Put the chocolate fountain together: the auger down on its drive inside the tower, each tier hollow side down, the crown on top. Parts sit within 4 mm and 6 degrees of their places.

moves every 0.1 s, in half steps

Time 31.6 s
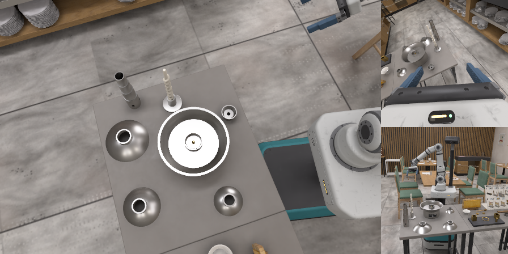C571 R575664385418557493502515599110e626581310

R500500500500500500460
R489502498500498500460
R470506497500496500460
R441514495502492500464
R416520493502488500500
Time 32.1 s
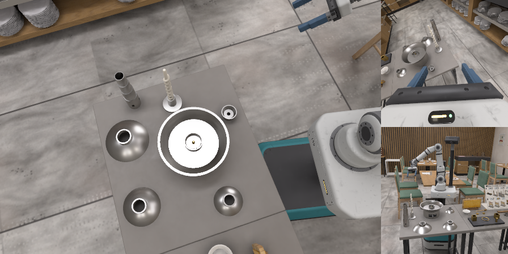C571 R568666384419558490498514599081e625581312

R398524493502484501500
R391526492502484501500
R387526491504484501500
R387526489504484501500
R387526489504482501500
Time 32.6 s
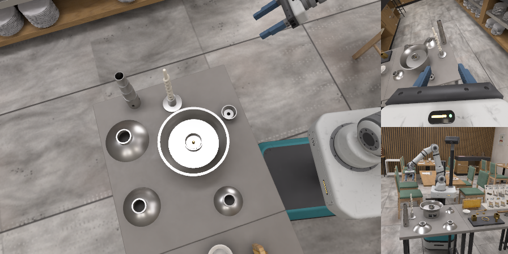C571 R540672382421558480484511598068e617583323

R389526491502484501500
R389526491502484501500
R387526491502484501500
R387528491504484501500
R387528491504484501500
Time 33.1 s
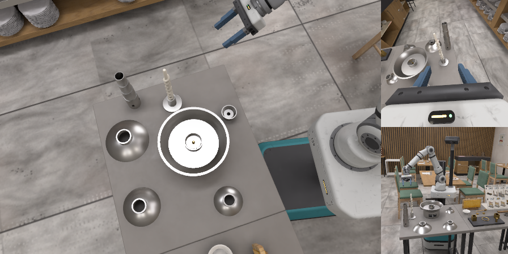C571 R512679379424558471470509595068e603589335

R387526491503484503500
R387524491503482503500
R387526491503482503500
R389526491502484501500
R389528489502484501500
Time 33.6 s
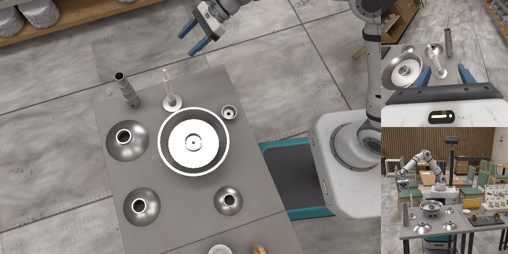C571 R484686376429558461456506589068e584600344

R389528489503484503500
R388528487503482503500
R390528487503482503500
R391528482505482503500
R392528478505482503500
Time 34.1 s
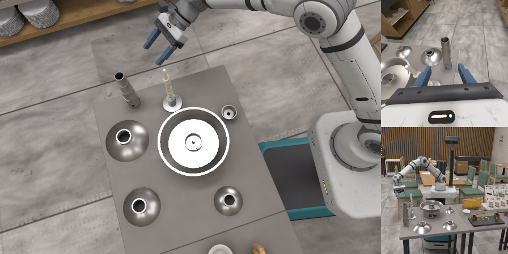C571 R457693372435558451442503581068e565617350

R399528472503482503500
R408532468503482503500
R434526464503484503500
R465518463502488501500
R490508474500494502500
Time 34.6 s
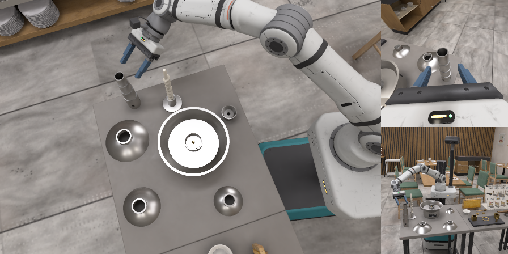C571 R440700364441558444432500573068e550635350

R501502487
hold
hold
hold
R490514492
R479530482
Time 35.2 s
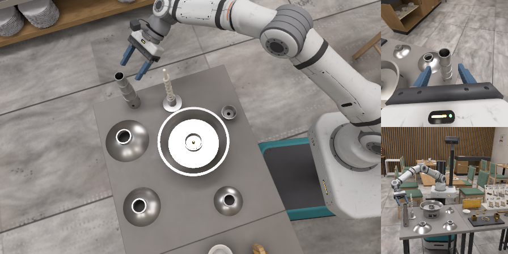C571 R440701362441558444431500573068e550636349

R471548472
R468552470
R471548472
R476538477
R487522487
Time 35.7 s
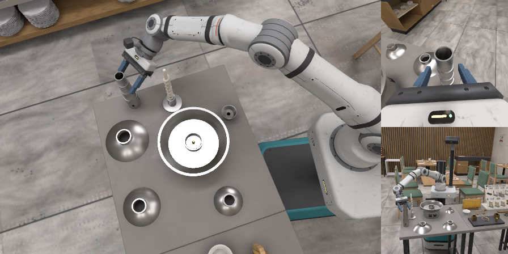C571 R433712355441558444431500572068e544644347

hold
hold
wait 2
R500500500500500500460
R500500500500500500460
R500500500500500500460
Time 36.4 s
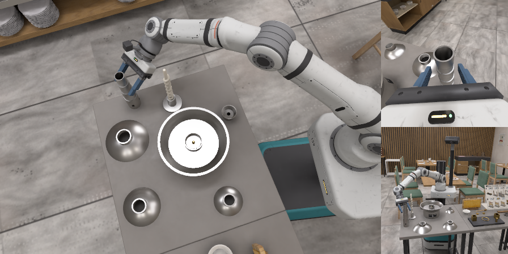C571 R432713354441558444431500573062e543645347

R500500500500500500464
hold
hold
R502500500
hold
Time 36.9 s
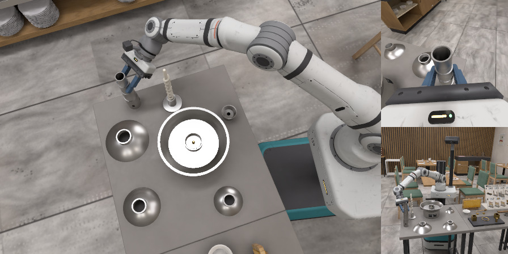C571 R432713354441558444431500573040e543645347

R502490500
R500474500
R501448496
R505424486
R516410472500502500500
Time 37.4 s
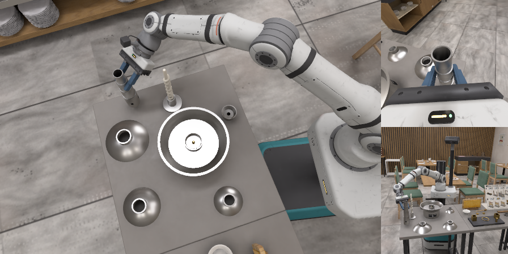C571 R432705353441558444431500573039e545640345

R524410453500504500500
R535418440500506502500
R542428435500506502500
R552438434498506500500
R561444434500506500500
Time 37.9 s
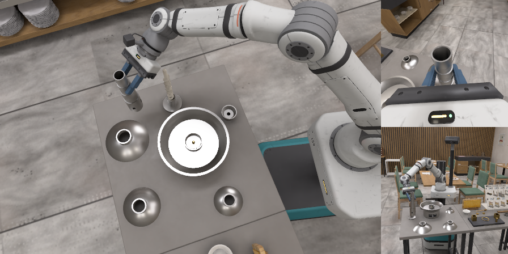C571 R440688341438558447435499576039e556616335

R567452437500506500500
R568460439500504500500
R560472451
R546482467500502500500
R528490481
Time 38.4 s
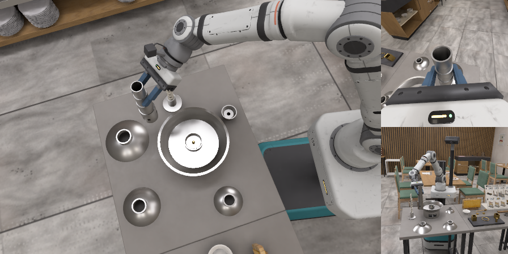C571 R456678326436558450438499578039e570600325

hold
hold
R500498500498500500500
hold
hold
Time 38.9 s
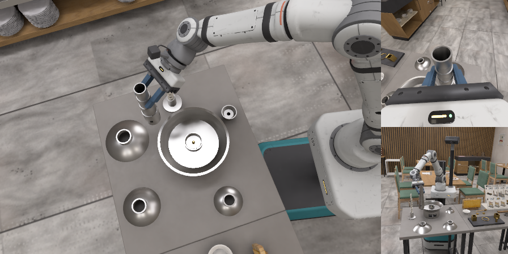C571 R458678325436558450438500579039e571599324

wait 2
R516492490500502500500
R534490480
R563484461500504500500
R581486452500506500500
R596488445500506500500
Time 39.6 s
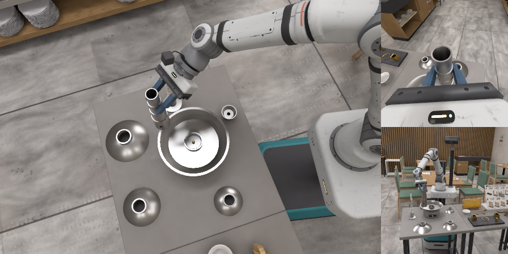C571 R468676319434558452441500581039e581592319

R600494444500504500500
R595502449500504500500
R586510455500504500500
R565526469
R541540480500502498500
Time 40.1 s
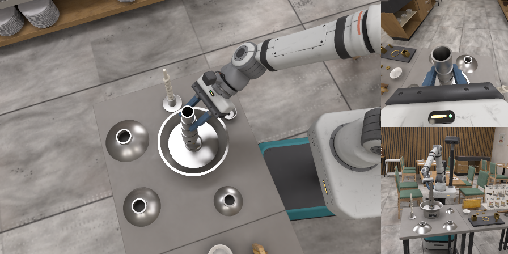C571 R491677307432558455444499583039e598584311

R517540492
R505526497
hold
hold
R500498502
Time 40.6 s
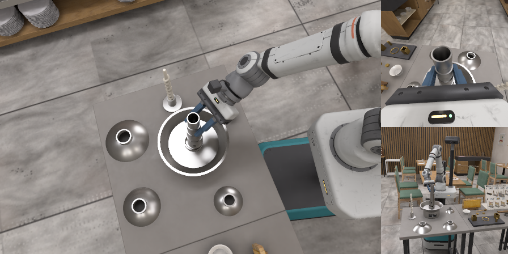C571 R493684306432558455445500583039e597585311

hold
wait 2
R498498500
R497502503
R495504505
R495506505
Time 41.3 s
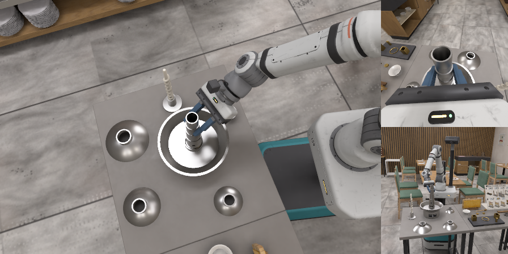C571 R492684307432558455445500583039e595585312

R495506503
R497508503
R500510500
R502510500
R502510500
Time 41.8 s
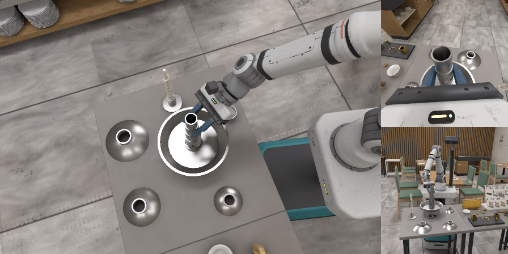C571 R491687307432558455445500583039e593586313

R500510502
R500510502
R500510502500500502500
R500510500
R500510500
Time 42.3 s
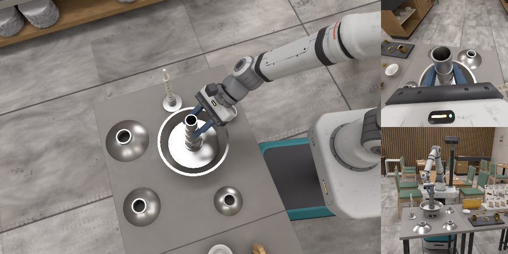C571 R491690307432558455445500583039e591587314

R500510500
R500510502
R500508502
R500508502
R500510500
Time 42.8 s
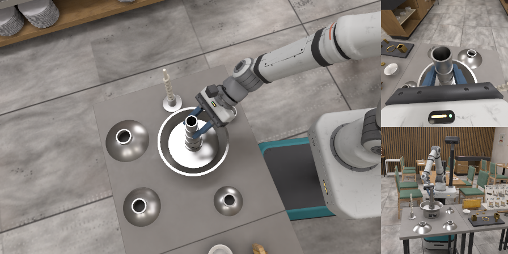C571 R491692307432557454444500583039e589588314

R500498500
hold
hold
hold
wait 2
R500500500500500500523
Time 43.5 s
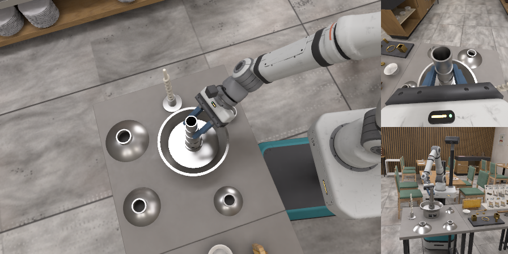C571 R491692307432558455445500583039e589588314

hold
hold
hold
hold
hold
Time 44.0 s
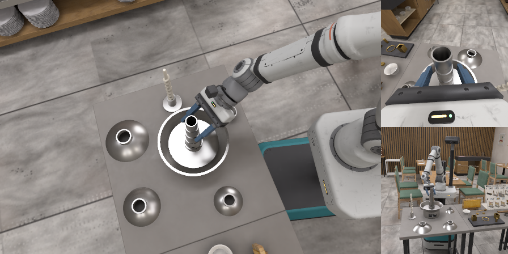C571 R491692307432558455445500583062e589588314

R507498504
R519492512
R537484526
R553476543500502500500
R552472558501506498478
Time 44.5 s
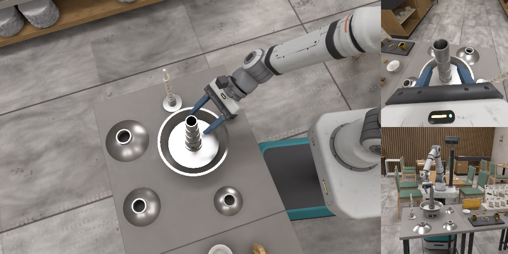C571 R499689313432558455445500584062e595586315

R531472571503514495500
R499476576503522493500
R468480581504530493500
R450484584504534491500
R441486582504536491500
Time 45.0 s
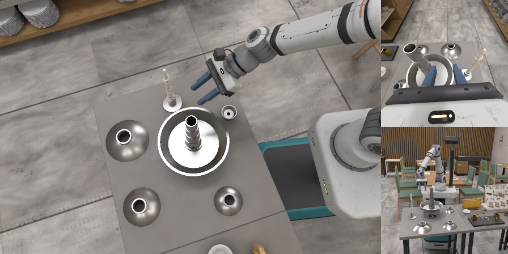C571 R495683333428563473465500594040e600585316

R441488580504536489500
R440488578504536491500
R445488572502534491500
R451488565501530494500
R463490552501524494500
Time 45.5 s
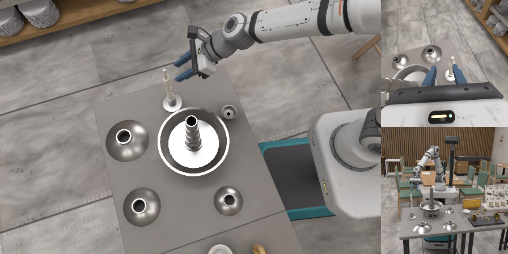C571 R482681349428569493490500600040e592587319

R475492535501516496500
R486496520501510498500
hold
hold
R500500498
hold
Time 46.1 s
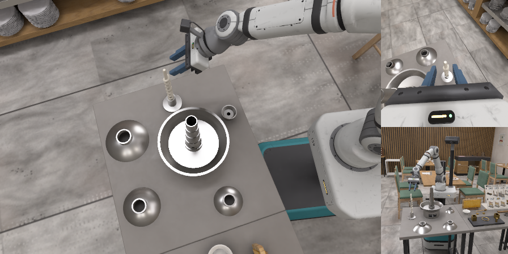C571 R478680355429571499499500600040e590589320

hold
hold
R492510500
R482522500
R469538501
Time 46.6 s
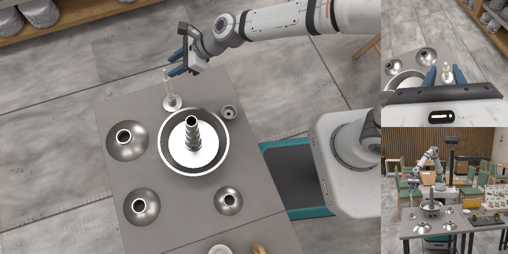C571 R476683354429571499499500600040e588590320

R466542502
R469538501
R475528500
hold
R496504501
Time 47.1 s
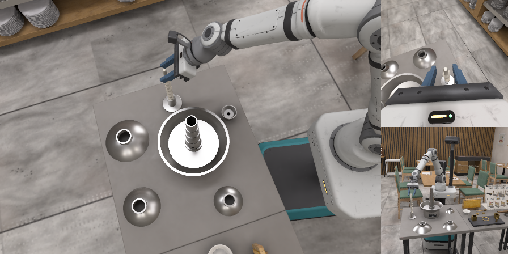C571 R469690354429571499499500600040e580594323

hold
hold
R500500500
hold
hold
R500500500500500500466
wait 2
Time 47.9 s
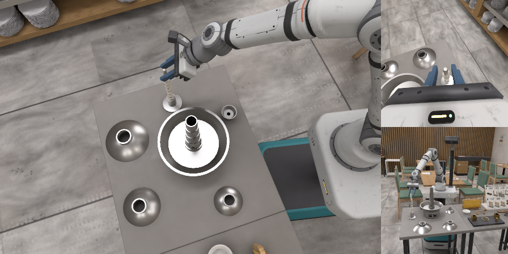C571 R470690354429571499499500600034e580594323

hold
hold
hold
hold
hold
R500492500
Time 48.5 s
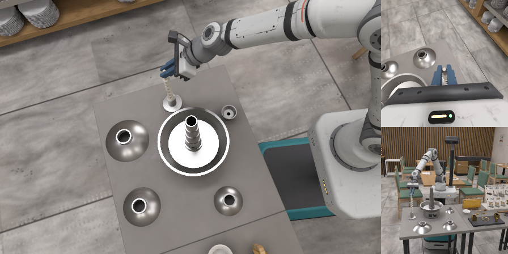C571 R470690354429571499499500600011e580594323

R500478500
R500452500
R502428500
R501406498500498500500
R503394493500496500500
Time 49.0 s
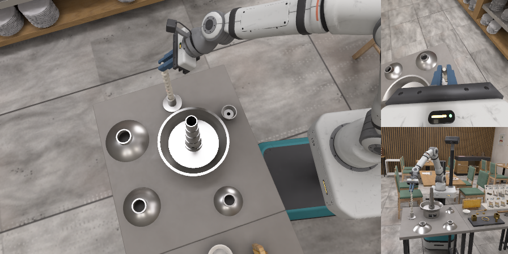C571 R470677354429571499498500600011e585591321

R507390484500492500500
R512392471500484500500
R517396459500478500500
R520398452498476500500
R521400450498476500500
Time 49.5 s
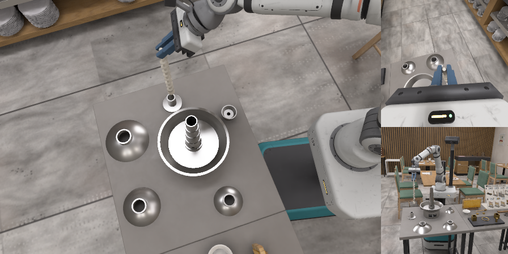C571 R473651347430571489485500599011e596586315

R521400448500476500500
R522402444500474500500
R523406441500474500500
R527408438500474502500
R530412434500474502500
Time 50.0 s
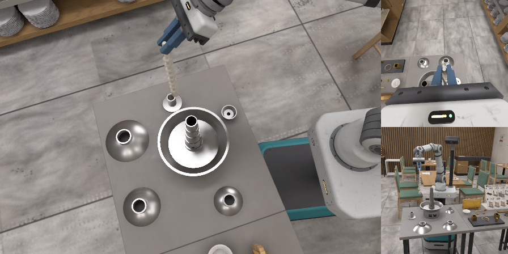C571 R479626333434571475464500593011e603583311

R532416427498472500500
R535424422498472500500
R535438420500474500500
R536456418500478500500
R531482431500482500500
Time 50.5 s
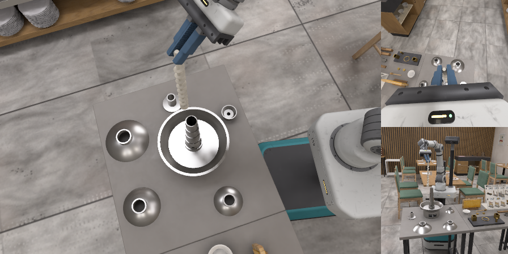C571 R488609314441571461444500583011e610582307

R522510452498488500500
R513526474498494500500
R504526489
R501516498
hold
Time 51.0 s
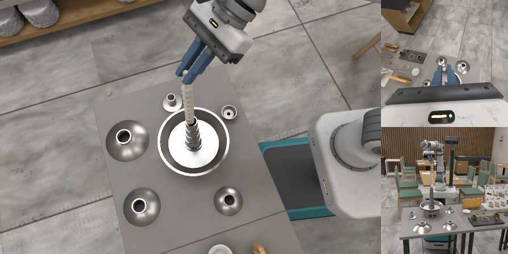C571 R491613307443570457440500580011e613581305

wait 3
R500500500
hold
hold
R500500502
R503504503
R503508503
R502510501
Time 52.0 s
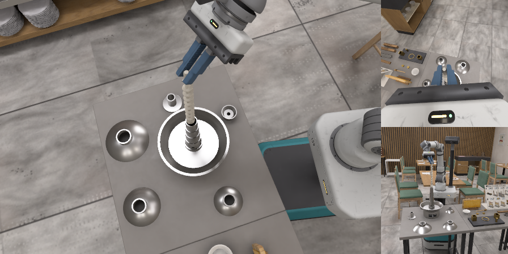C571 R491614307443570457440500580011e613581305

R500510500
R500510500
R500510500
R500510500
R500510500
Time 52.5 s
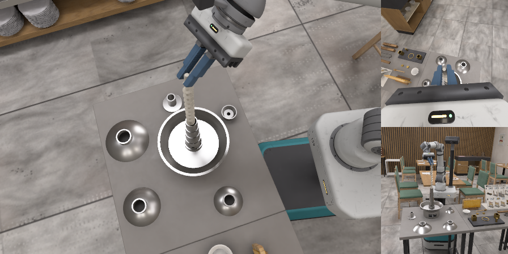C571 R491617307443570457440500580011e614581305

R500510500
R500510500
R502510500
R502510500
R500510502
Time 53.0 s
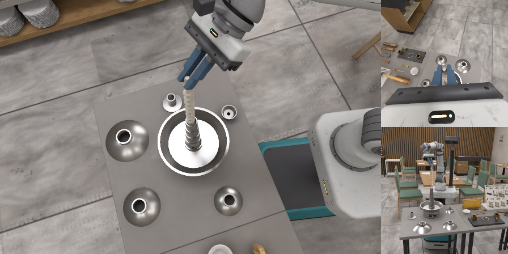C571 R492620307443570457440500580011e614581305

R500510502
R500512500
R500508500
hold
R500500500
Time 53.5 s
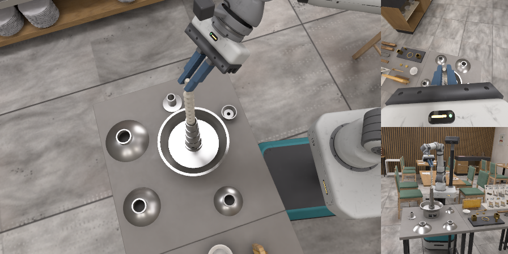C571 R491622307443570457440500580011e614581305

hold
hold
R500518500
R500540500
R500564500500502500500
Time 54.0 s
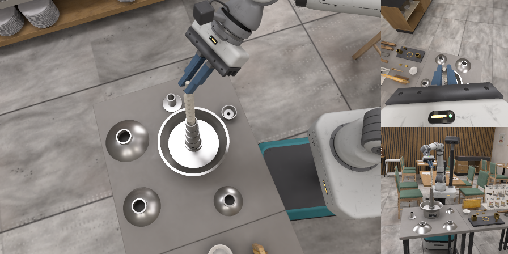C571 R491625307443570457440500580011e614581305

R500578500
R500588500
R500590502
R500590502500502498500
R502590500
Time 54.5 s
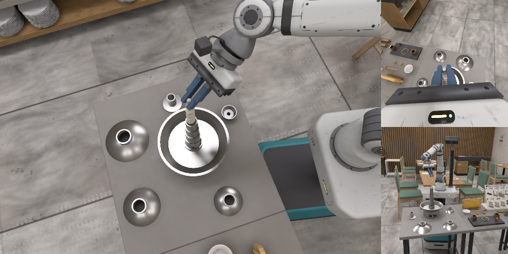C571 R491647307443570458441500581010e611581306

R502588500500502500500
R500584500
R500570502
R500554500
R502536500
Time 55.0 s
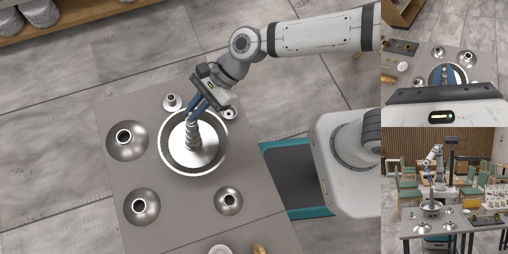C571 R491665307442570458441500581010e605583308

R500524500
R500518500
R500518500
hold
hold
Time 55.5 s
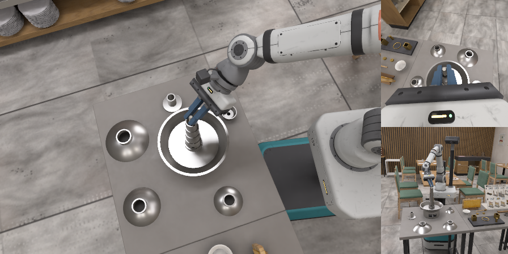C571 R491671307442570458441500581010e603583309

hold
R500500500500502500524
hold
hold
hold
hold
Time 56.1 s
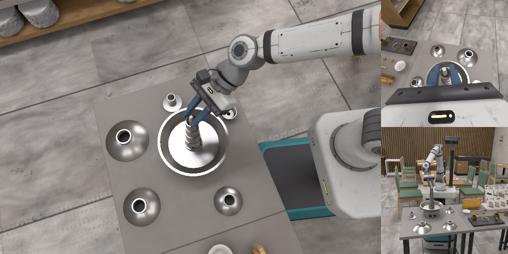C571 R491671307442570459442500582029e603583308

hold
hold
hold
R507492504
R517478512
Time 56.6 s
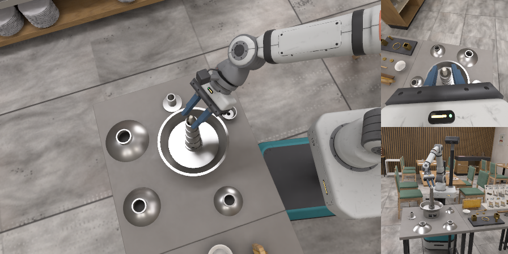C571 R492670307442570459442500582034e603583308

R530458524
R541438536500498500500
R529430538500498500540
R500436535500496500540
R456452523499494502540
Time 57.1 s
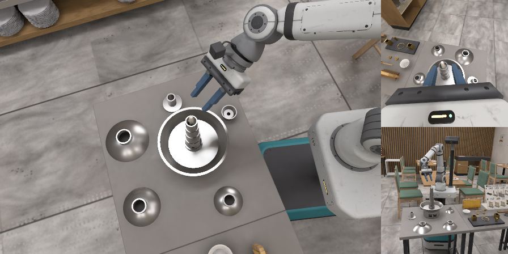C571 R498656315442570458441500581041e612581307

R415470516497492503540
R394488510497492503534
R385508508497492505500
R389530507497492505500
R395552508497494505500
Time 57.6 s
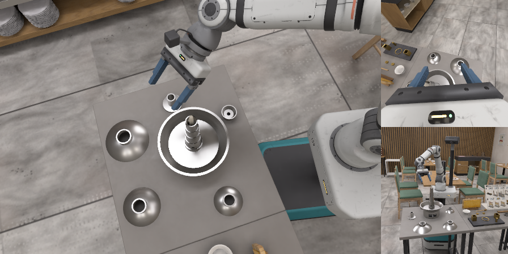C571 R473655318444567452435501576084e590588315

R405570508497494505500
R415584507497494505500
R427592505
R435600505499496504500
R443604503
